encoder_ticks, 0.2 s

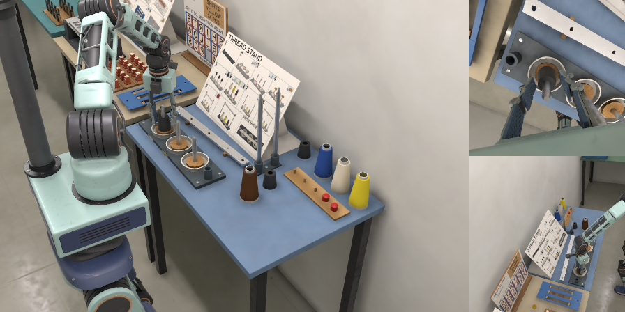R joints -68 63 -22 75 27 47 -10, 376 492 69, 1 0 -100, 75 -67 0, 54. Torso joints 437. Base. Camera -187 -1024 1151, 38 69 -62, 87 -49 0
1273,2768,1798,2900,2356,2579,1937,54,437,0,0,2048

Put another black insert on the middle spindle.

1266,2756,1787,2906,2362,2589,1934,54,437,0,0,2048
